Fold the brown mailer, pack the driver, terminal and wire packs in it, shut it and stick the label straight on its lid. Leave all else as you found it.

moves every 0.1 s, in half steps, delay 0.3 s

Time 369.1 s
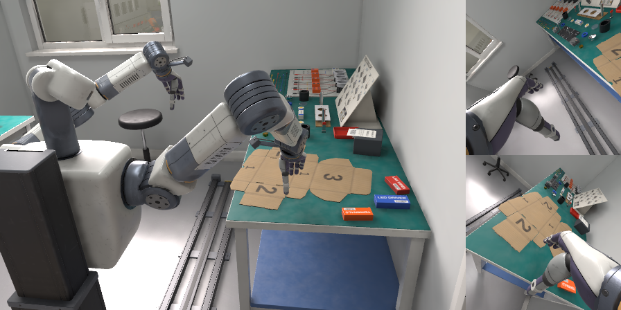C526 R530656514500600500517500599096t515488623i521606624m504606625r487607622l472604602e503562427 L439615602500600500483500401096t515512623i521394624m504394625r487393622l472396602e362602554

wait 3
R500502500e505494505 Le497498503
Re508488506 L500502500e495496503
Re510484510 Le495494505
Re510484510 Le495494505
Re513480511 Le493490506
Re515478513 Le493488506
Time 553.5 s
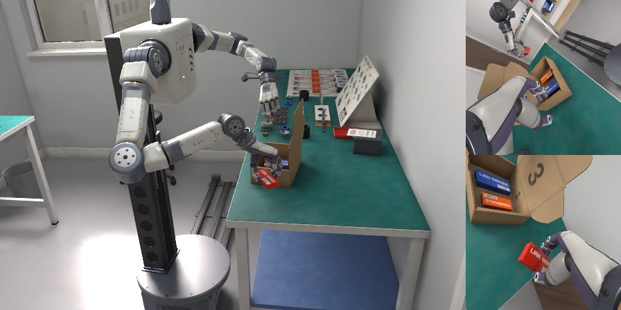C526 R514660532509598481591500542040t515516624i523570625m506570625r490543556l478542551e415626499 L529650638525597493526500597036t515479625i524428626m506427626r490460567l478461560e497592739

R519500592500468500500t501512498
R537500598500468500500
R544500601500468500500
R546498602500468500500e591546555
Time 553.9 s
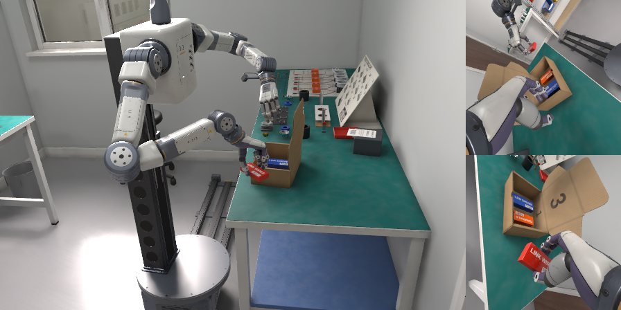C526 R508661547513598484579500561040t515515624i524570625m507570625r490543556l478542551e412625498 L529650638525597493526500597036t515479625i524428626m506427626r490460567l478461560e497592739

R544498603500468500500
R544498601502468500500t501514498i499493498m499494498
R544498601502468500500t501513499
R544498601500468500500t501514498
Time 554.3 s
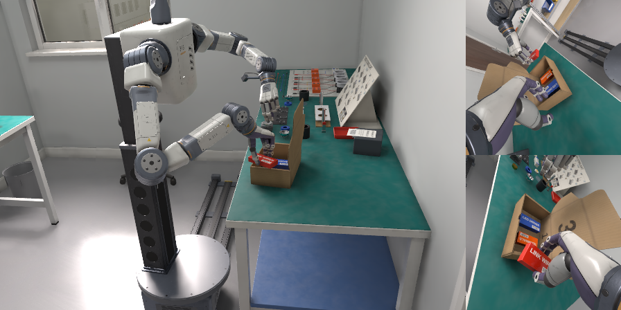C526 R517661567516598486564500577040t515515624i524570625m507571625r490543556l478542551e429634507 L529650638525597493526500597036t515479625i524428626m506427626r490460567l478461560e497592739

R543502599500470500500t501516497i499492498m500493498
R538514586500474500500t502518497
R531528571502478500500
R521544546502484500500
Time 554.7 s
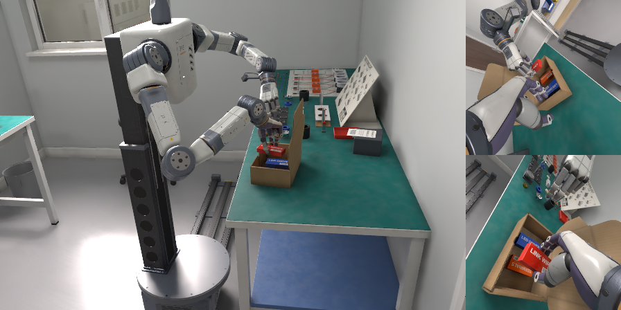C526 R526660587519598490546500589040t515515624i524570625m506570625r490543556l478542551e447638518 L529650638525597493526500597036t515479625i524428626m506427626r490460567l478461560e497592739

R510556526
R504560509500496500500
R499558504t501511499i499494499m500495499
R500544500
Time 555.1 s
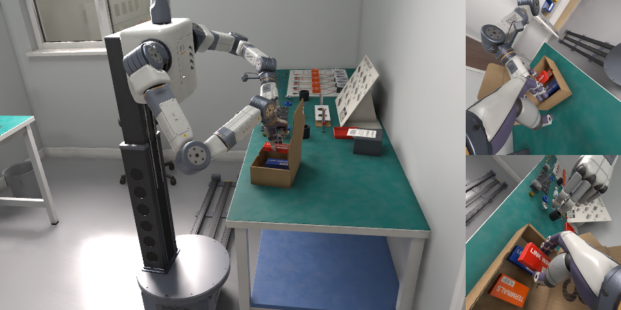C526 R532667600519598493533500594040t515516624i524570625m506570625r490543556l478542551e457639528 L529650638525597493526500597036t515479625i524428626m506427626r490460567l478461560e497592739

R500532500
R500518498
R500512498
hold
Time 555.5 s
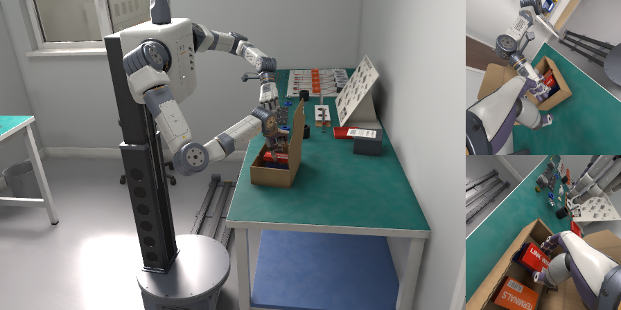C526 R532677601519598493532500595040t515515624i524570625m506571625r490543556l478542551e455641530 L529650638525597493526500597036t515479625i524428626m506427626r490460567l478461560e497592739

R500502500
hold
hold
hold
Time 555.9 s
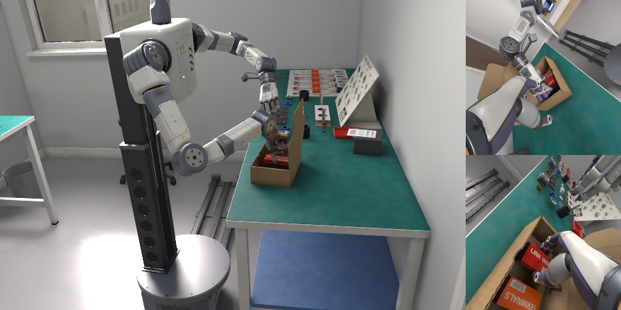C526 R532679601520598493532500595040t515515624i524570625m506571625r490543556l478542551e455641530 L529650638525597493526500597036t515479625i524428626m506427626r490460567l478461560e497592739

Rt500506499i500497499m500497499
Rt501500500i500499500m500499500
Rt500498500i500502500m500502500
Rt500496500i500505500m500505500
Rt500493500i500512500m500513500r500499502l500499501
Rt500494500m500511500r501496503l501497503
Rt500499500i500507500m500507500r500499505l500499504
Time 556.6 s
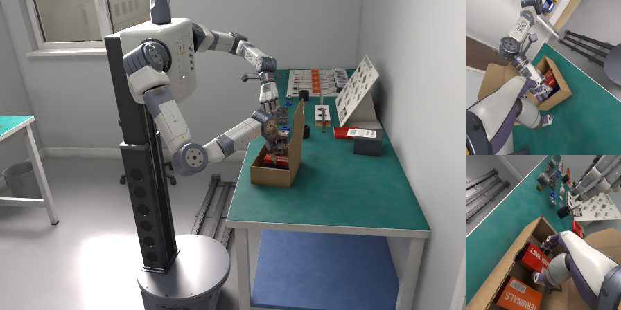C526 R532679601520598493532500595043t515513624i524571625m506571626r490543556l478542551e455641530 L529650638525597493526500597036t515479625i524428626m506427626r490460567l478461560e497592739

Rt500503500m500501500r500499504l501499503
Rr500502505l501500506
Rr500499505
R500498500r500499505
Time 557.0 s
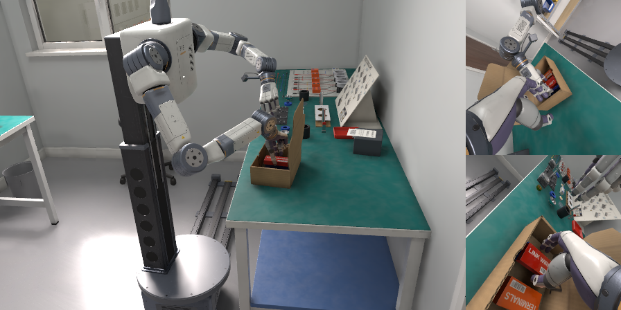C526 R532679601520598493532500595060t515508624i524582625m507583626r490540559l478539553e455641530 L529650638525597493526500597036t515479625i524428626m506427626r490460567l478461560e497592739

R500492500
R500480500
R500462500
R500444500500502500500e510494500
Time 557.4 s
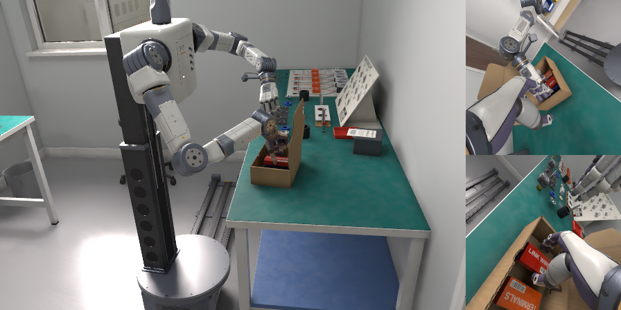C526 R532679601520598493532500595057t515511624i524583625m507582626r490540565l479539559e455641530 L529650638525597493526500597036t515479625i524428626m506427626r490460567l478461560e497592739

R500426500502504500500
R498420498502510500500
R497424497502516502500
R497432495505524503500
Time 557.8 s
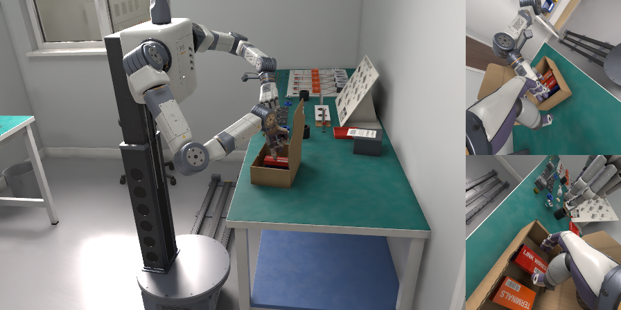C526 R532672601520598493532500595057t515511624i524583625m507582626r490540566l479539559e456640529 L529650638525597493526500597036t515479625i524428626m506427626r490460567l478461560e497592739

R495442495507532503500
R495450495507536503500
R493454495507538503500
R492456494505538503500
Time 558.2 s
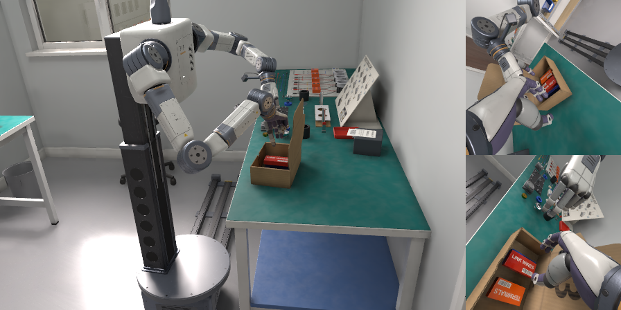C526 R531657600519598493542498591057t515511624i524583625m507582626r490540566l479539559e459639529 L529650638525597493526500597036t515479625i524428626m506427626r490460567l478461560e497591739

R492454494504538501500
R494456493506538501500
R494456493507538503500
R492454494507538503500
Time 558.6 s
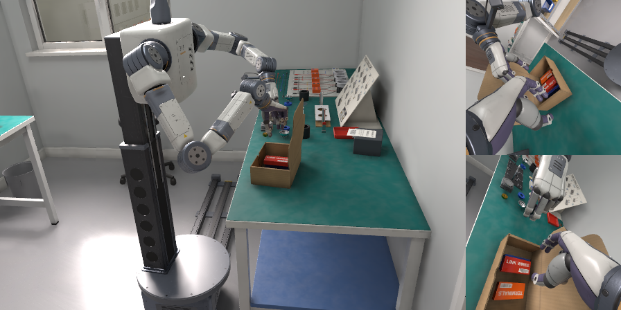C526 R530648599515599494564495577057t515511624i524583625m507582626r490540566l479539559e458640532 L529650638525597493526500597036t515479625i524428626m506427626r490460567l478461560e497591739

R493452495507538503500e527490512
R494456493507538503500e534480498
R494456493505538503500e541474493
R494454493505538503500e543472498
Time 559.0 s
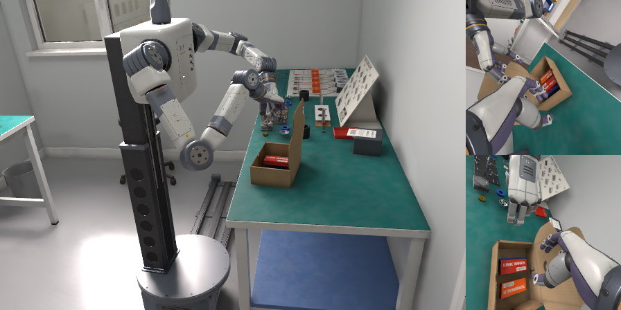C526 R528638598513599495582493557057t515511624i524583625m507582626r490540566l479539559e460641537 L529650638525597493526500597036t515479625i524428626m506427626r490460567l478461560e497591739

R492454494507538503500e545468500
R492454494506538501500e546468502
R492456494507538503500e548464503
R495456495505534503500e555448489
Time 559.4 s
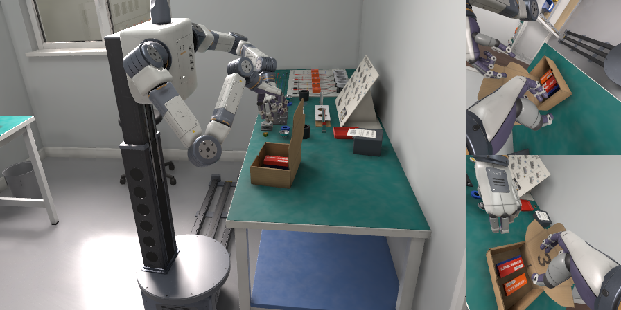C526 R527629597510599496594492533057t515511624i524583625m507582626r490540566l479539559e467637536 L529650638525597493526500597036t515479625i524428626m506427626r490460567l478461560e497591739

R495460497505530503500e566412456
R497470495504526501500e562396439
R498480492502520502500e546410448
R497490495502510502500e522448470
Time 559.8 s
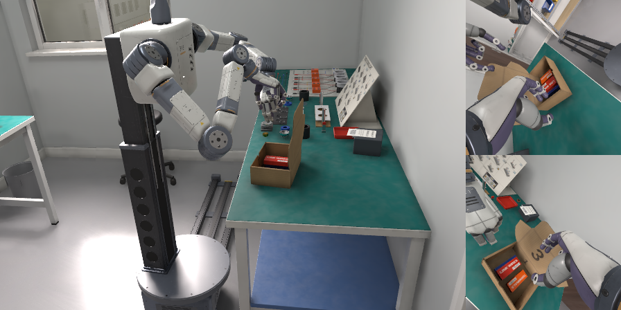C526 R525620596508600499599492507057t515511624i524583625m507582626r490540566l479539559e477629536 L529650638525597493526500597036t515479625i524428626m506427626r490460567l478461560e497592739

Re508478488
R498498502
hold
hold
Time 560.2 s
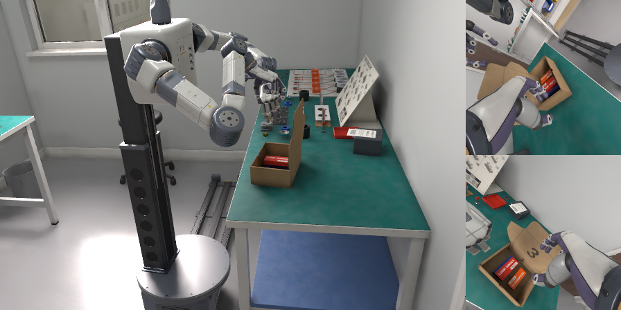C526 R525616594507600499599493493057t515511624i524583625m507582626r490540566l479539559e486612526 L529650638525597493526500597036t515479625i524428626m506427626r490460567l478461560e497592739

hold
Rt500498501i499503501m499495498
Rt500491501i497511501m498481489
Rt500483500i494518500m499467471
Rt500480498i494517498m500467458
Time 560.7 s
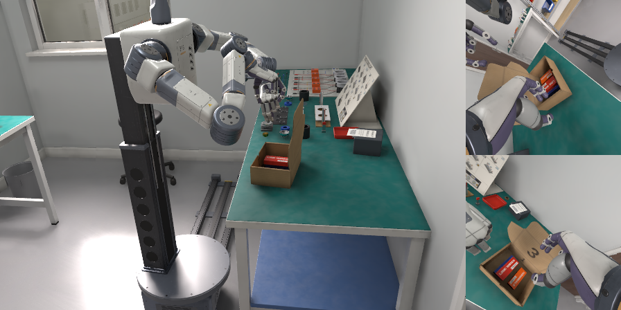C526 R524616595507600500600493493057t515511624i524583625m507582626r490540566l479539559e486612526 L529650638525597493526500597036t515479625i524428626m506427626r490460567l478461560e497592739

Ri494512497m502482463
Rt500492498m501493477
hold
Rm500499496
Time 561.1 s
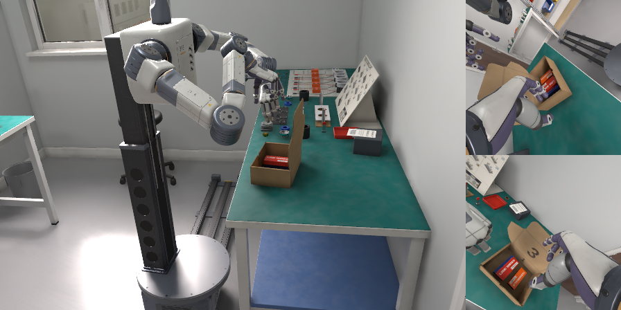C526 R524616595507600500600493493065t515496625i519600626m505550598r490540566l479539559e486612526 L529650638525597493526500597036t515479625i524428626m506427626r490460567l478461560e497592739

hold
hold
R500500500500502500500
hold
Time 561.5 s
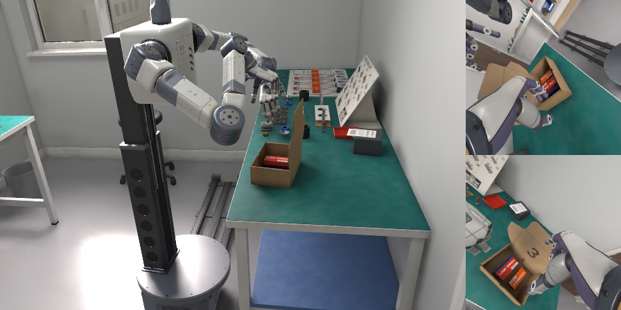C526 R524616595507600500600493493072t515488623i515606624m506543575r490540566l479539559e486612526 L529650638525597493526500597036t515479625i524428626m506427626r490460567l478461560e497592739

hold
R502498500t500511502i500490502 L501502496
R502498500500502498500t500516500i500482498e503492497 L502504491500500498500
R502494500499504494500t500516499i500483497e506482492 L505508487499502496500
R502492498498506492500t500511494i500487489e510474490 L508512480498504492500
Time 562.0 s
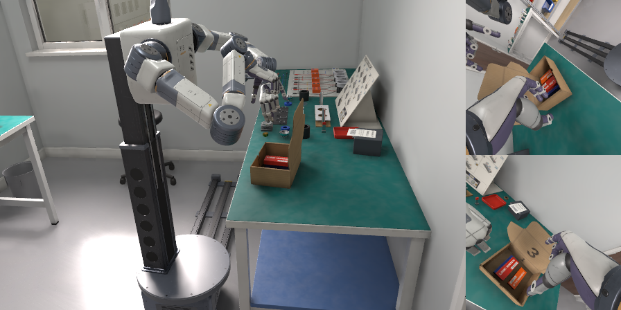C526 R524616595507600500599493493072t515488623i515605624m506543574r490540566l479539559e487612526 L529650638525597493526500597036t515479625i524428626m506427626r490460567l478461560e497592739

R502490500498508492500t500511487i501489484e514466489 L508514473498504490500
R502490500500510490500t500511485i500494491e516460488 L509516469498504490500
R504488499500510490500t500505491i501497493e518452488 L511516469496504491500
R503488497498510490500t500501497i500501500e518450488 L511518469496504491500
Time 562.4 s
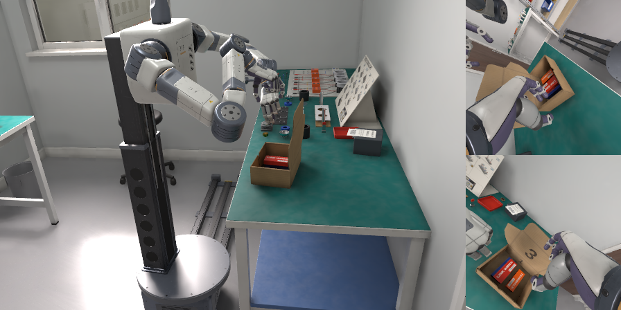C526 R525614595511599498599489490042t515507621i515584618m506543574r490540566l479539559e488609525 L531652635528596492527500596036t515479625i524428626m506427626r490460567l478461560e499593737

R504486499498510490500t500502500i500497499m500500499r500500499e519446492 L511518469498504490500
R504486499497510488500t501502497i500499499m500501500r500501500e517448494 L509518469498504490500
R509490496499510488500t500503500i500497499m500500499r500500499e511460493 L508518472498504490500
R519492494497508488500t500506499i501494497m500500497r500500497l500500497e507474494 L507518476498502492500
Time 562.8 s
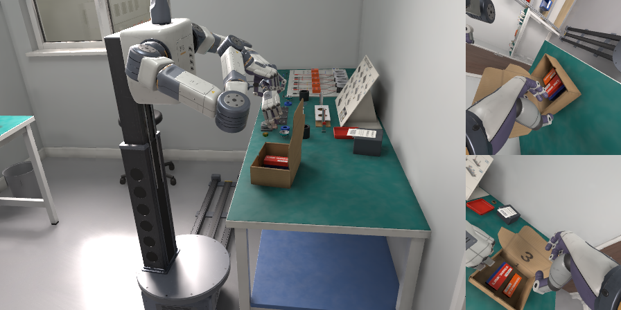C526 R526612594518598496597482483032t516514610i516579609m506543574r490540566l479539559e491600523 L533655628534594489530500595036t515479625i524428626m506427626r490460567l478461560e502598733

R536494488497508488500t500502499i500499499m500499500r500499500l500499500e503474493 L506516482499502494500
R550496484497508488500t500499498i500502500m500500501r500500501l500500501e501466487 L506516488497502497500
R564500477497508486500e497466478 L503516495
R572502475496506484500l500500501 L502516500
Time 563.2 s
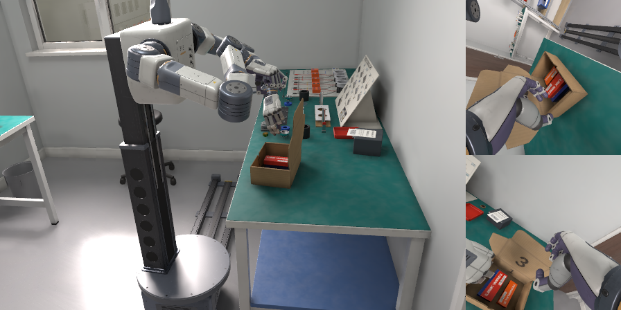C526 R529610593526596494594474477025t516519609i516574607m506544572r490540564l479539558e493592521 L535659623539591487532500595036t515479625i524428626m506427626r490460567l478461560e504602729

R576502474496506484500 L500516500
R574502475497506486500 L500514500
R568502476497506486500 L498514500
R557502481495504489500e499494496 L500512500
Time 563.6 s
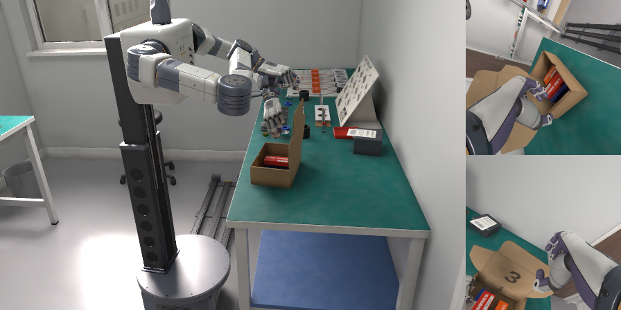C526 R542610589534593490590464473028t516517607i516577608m506544574r490540566l479539560e493586518 L535662622540591486533500595036t515479625i524428626m506427626r490460567l478461560e504604728

R540500487498502490500 L500508500
R527500492499502494500 L500506500
R513500495
R504500499500500498500
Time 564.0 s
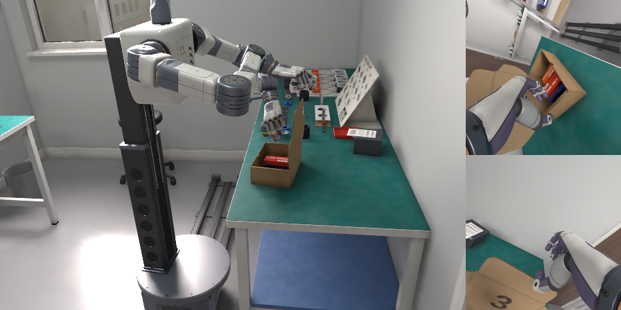C526 R555610584541590486585456471029t516517607i516577608m506544574r490540566l478539560e493586517 L535664622540591486533500594036t515479625i524428626m506427626r490460567l478461560e504605728

hold
hold
R500500500
R502504502 L500504502
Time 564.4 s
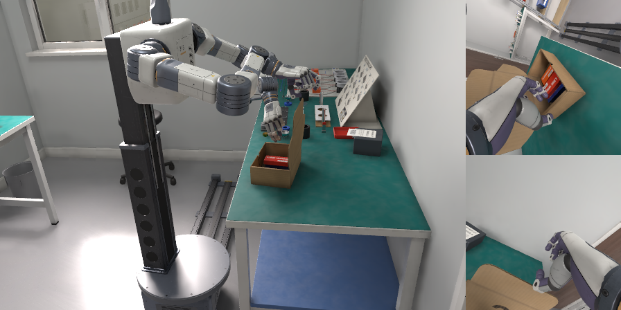C526 R558610583543589485584454471029t516517607i516577608m506544574r490540566l478539560e493585517 L535665622540591486533500594036t515479625i524428626m506427626r490460567l478461560e504606727

R507510503 L499514504
R507516505 L499530506
R505518503 L499548504
R502518502 L500560502
R502518500 L500562500
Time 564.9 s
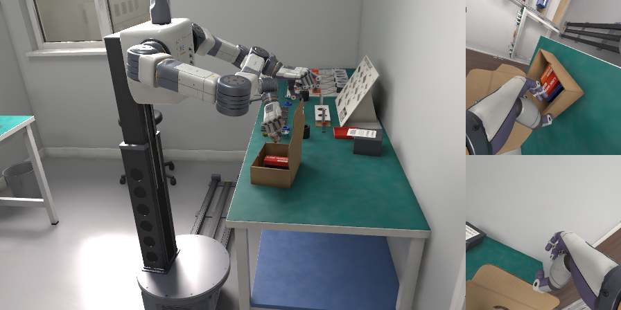C526 R559611583543589485584454471029t516517607i516577608m506544574r490540566l478539560e493586517 L535667622540591486533500594036t515479625i524428626m506427626r490460567l478461560e504606728

R500516500 L500550500
R500514500 L500538500
R498514500 L500524500
R494514501 L500514500
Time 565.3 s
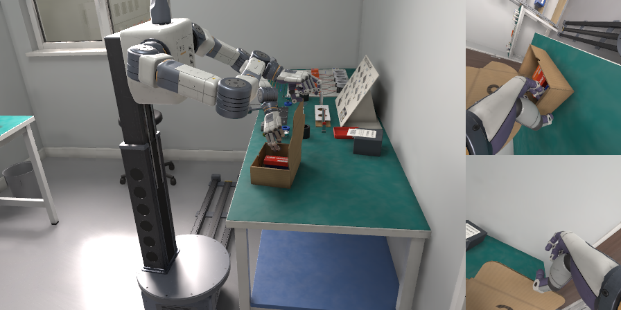C526 R559615583543589485584454471029t516517607i516577608m506544574r490540566l478539560e492588518 L535678623540591486533500594036t515479625i524428626m506427626r490460567l478461560e502610726

R490516502 L498510500
R486516503e500500502
R485518506e500502502
R485522506t500497501
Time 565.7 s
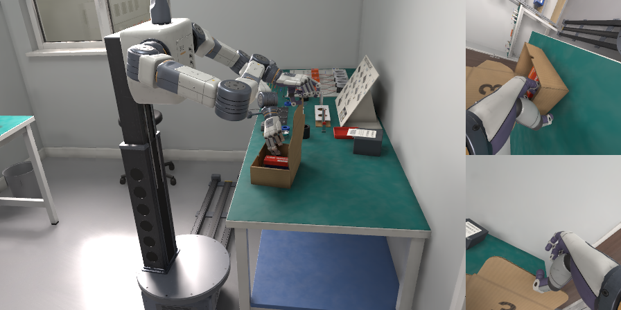C526 R558617584543589485584454471028t516517607i516577608m506544574r490540566l478539560e492590518 L535682622540590485533501594036t515479625i524428626m506427626r490460566l478461560e502612725

R488526503t500495501
R492526502t501492501
R496526501t501489502
R500526500t500487502 L500508502
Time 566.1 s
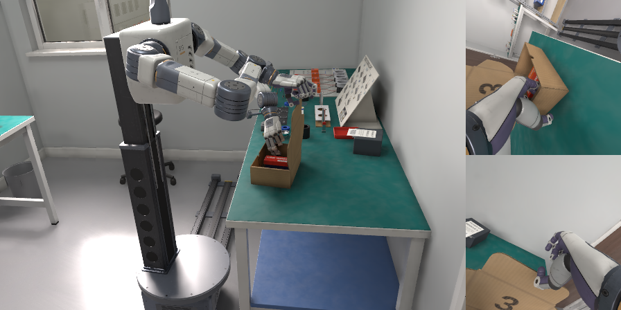C526 R555618585544589486584454471022t516523606i516577608m506544574r490540566l478539560e492590518 L535682622540590485533501595036t515479625i524428626m506427626r490460566l478461560e502612725

Rt501486502
Rt501485502
Rt501485501
Rt501485501
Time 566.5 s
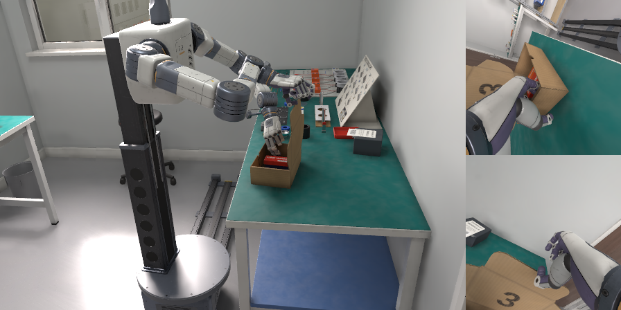C526 R554618585543589486584455471022t516523606i516577608m506544574r490540566l478539560e492591518 L535682622540590485533501594036t515479625i524428626m506427626r490460566l478461560e502612725

Rt501485500
hold
Rt502489498 Lr500501501
Rt501496498
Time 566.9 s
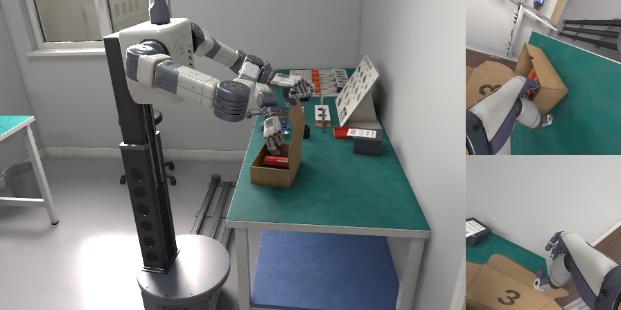C526 R554618586543589486584455471028t516517608i516577608m506544574r490540566l478539560e492591518 L535682623540590485533501594036t515479625i524428626m506427626r490460566l478461560e502612725

Rt501499498
R502510500t501501497 Lr500500502
R498510500t501502497
R494512501t501503497
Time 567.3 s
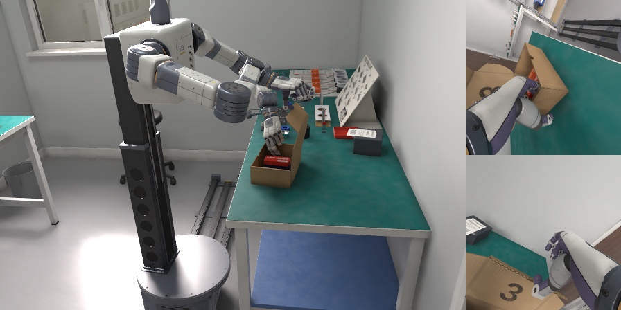C526 R554621585543589486584455471039t516507609i516577608m506544574r490540566l478539560e492592518 L535682622540590485533501594036t515479625i524428626m506427626r490460566l478461560e502612725

R494514501t500502497
R496514501t500501497
R498514500t500500497
R500512500t500499497
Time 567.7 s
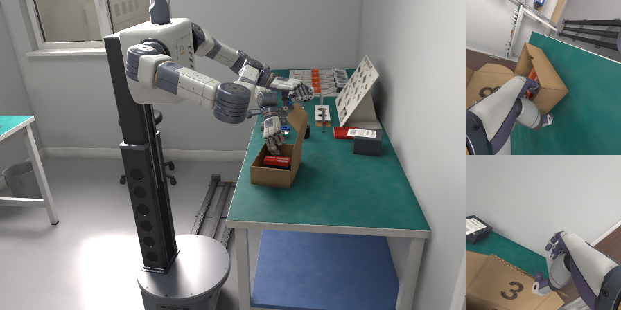C526 R553621586543589486584455471033t516513608i516577608m506544574r490540566l478539560e492592518 L535682622540590485533501594036t515479625i524428626m506427626r490460566l478461560e502612725

Rt500499497
hold
Rt500497498
Rt500496498
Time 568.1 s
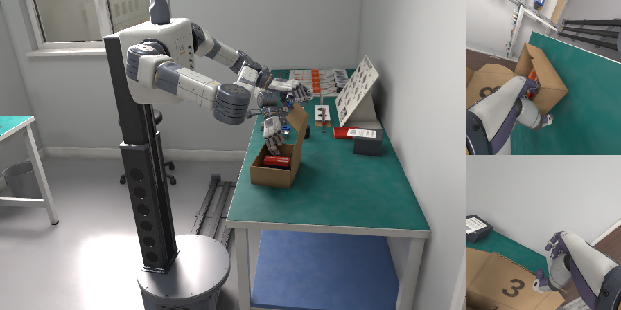C526 R552622586543589486584455471028t516517606i516577608m506544574r490540566l478539560e491593519 L535682622540590485533501594036t515479625i524428626m506427626r490460566l478461560e502612725

hold
R498506500t500495499 Lr500499501
R490508502
R479510507t500494499
R467510510
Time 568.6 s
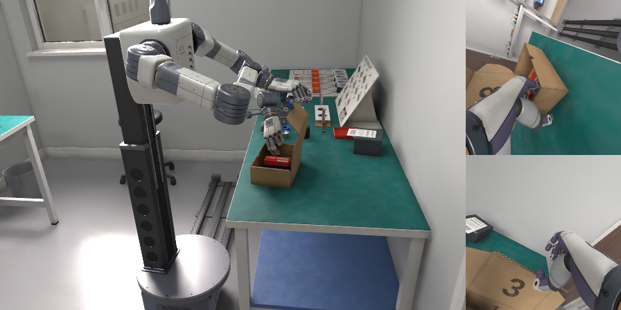C526 R552622586543589486584455471027t516518606i516577608m506544574r490540566l478539560e491593519 L535682622540590485533501594036t515479625i524428626m506427626r490460566l478461560e502612725

R462514513e502508508
R462518513 Lr500500502
R466526512
R469532509t500497498
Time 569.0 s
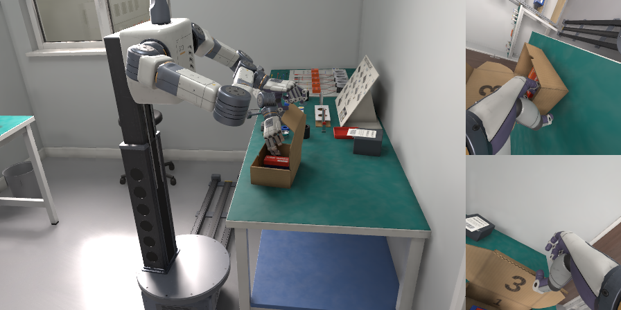C526 R546623588543589486584455471030t516516607i516577608m506544574r490540566l478539560e491594519 L535682623540590485533501594036t515479625i524428626m506427626r490459566l478461560e502612725

R473540508
R479544507
R485548506499500496500t500498498
R490548502496500491500e495520507 Lr500501502
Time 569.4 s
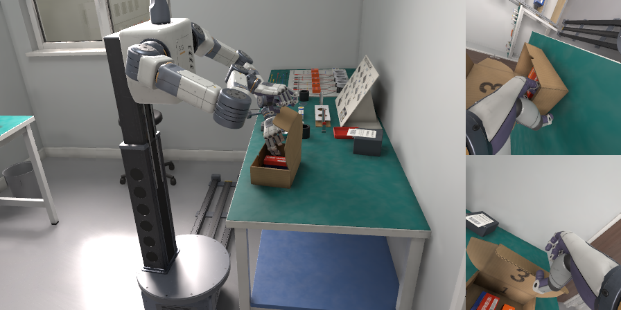C526 R539627590543589486584454471030t516515607i516577608m506544574r490540566l478539560e491597521 L535682623540590485533501594036t515479625i524428626m506427626r490460566l478461560e502612725

R496544501494500485500e498516509
R504534499494500481500
R506522499494500483500t500498498
hold
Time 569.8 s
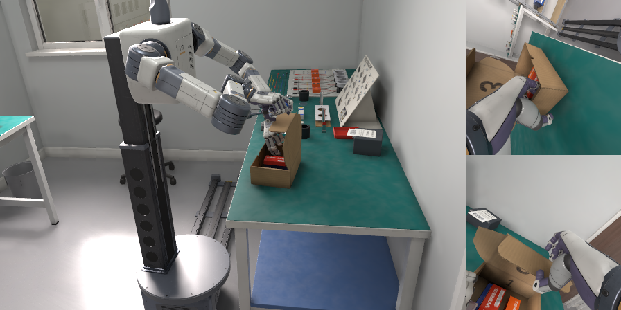C526 R536635591547587484582451472030t516516607i516577608m506544574r490540566l478539560e490602523 L535682622540590485533501594036t515479625i524428626m506427626r490460566l478461560e502612725

R504502499
R504494499500500502500 Lr500499501
R505476495501500504500
R509454488502500508500
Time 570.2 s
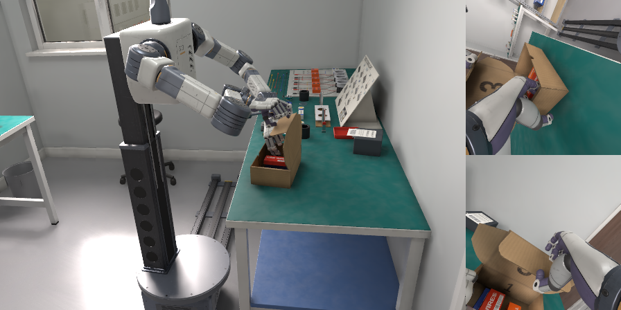C526 R537638591554582482578443473029t516516607i516577608m506544574r490540566l478539560e490604524 L535682622540590485533501594036t515479625i524428626m506427626r490461566l478461560e502612725

R513436476502500510500t500498498e502458473
R515424468504500509500e500448463
R508426455
R498434445501500504500t500499499 Lr499500502
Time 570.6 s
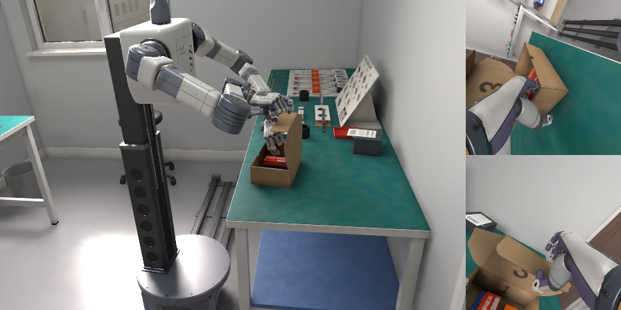C526 R537632590551584482580446473029t516516607i516577608m506544574r490540566l478539560e490602522 L535682623540590485533501594036t515479625i524428626m506427626r490460566l478461560e502612725

R489448445t500499500
R489464453t500499500
R493480471t499500500
R499492486t500501500 Lr500500502
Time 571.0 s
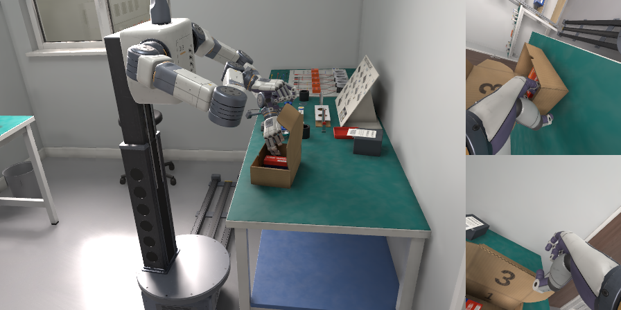C526 R538618581548586484582450472029t516517607i516577608m506544574r490540566l478539560e488593514 L535682622540590485533501594036t515479625i524428626m506427626r490460566l478461560e502612725

Rt500501500
hold
hold
Rt500499500
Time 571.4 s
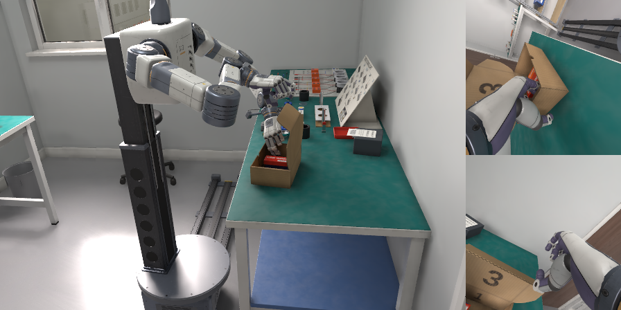C526 R536614575548586484582450472029t516517607i516577608m506544574r490540566l478539560e484590507 L535682622540590485533501594036t515479625i524428626m506427626r490460566l478461560e502612725

Lr501500502
hold
R504502499
Lr500500502
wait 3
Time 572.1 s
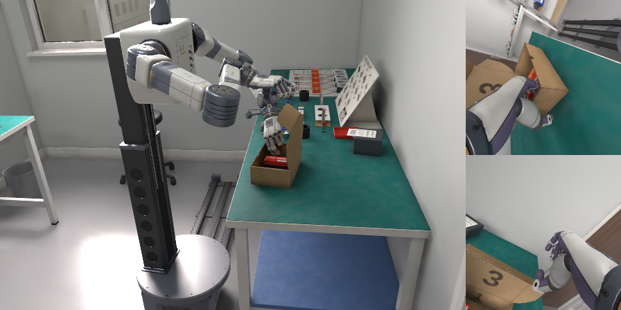C526 R536614575548586484582450472029t516516607i516577608m506544574r490540566l478539560e484590507 L535682623540590485533501594036t515479625i524428626m506427626r491460566l478461560e502612725

Rt501498504i500504506m500500505
Rt502491513i502513515m499505524 Lr499500502
Rt499481516i505523516m499528544
Rt498475512i507524509m500551545
Rt498481504i505512503m501557527
Rt500491500i503503500m501533508
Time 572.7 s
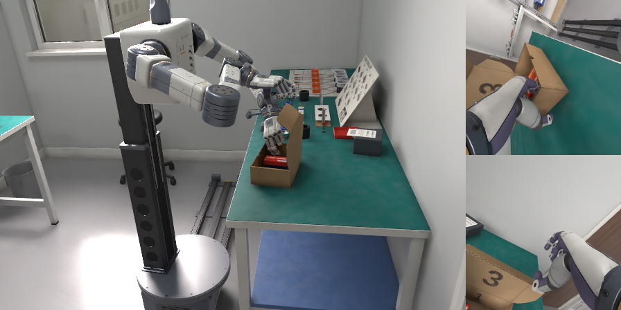C526 R537614575548586484582450472039t518511615i517587619m505544589r490540566l478539560e484590507 L535682622540590485533501594036t515479625i524428626m506427626r490460566l478461560e502612725

Rt500496499i502501500m501518500
hold
hold
hold
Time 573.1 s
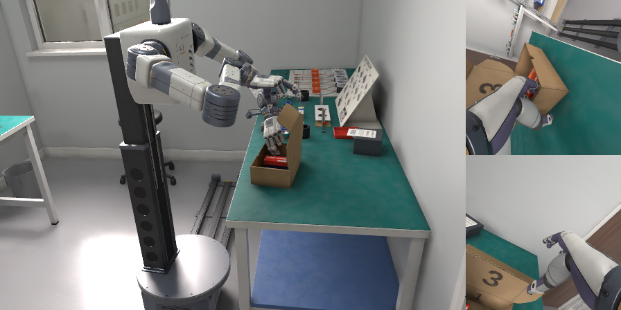C526 R537614575548586484582450472096t516490623i523604625m506600626r490540566l478539560e484590507 L535682622540590485533501594036t515479625i524428626m506427626r490460566l478461560e502612725

Lr501500502
R502502498t500514501i500492501m500492499 L500506502t500508500i500492500m500493500
R503502487502500500500t500517501i500488501m500489499e491490486 L500494502
R504504472502498498500t500516501i500486501m500488500 L498476502r500499501
R508506453503498495500t500514500i500488500m500487500 L498450500i500498500
R506508437503498495500t500507500i500488500m500487500 L497430503500496500500r499500499
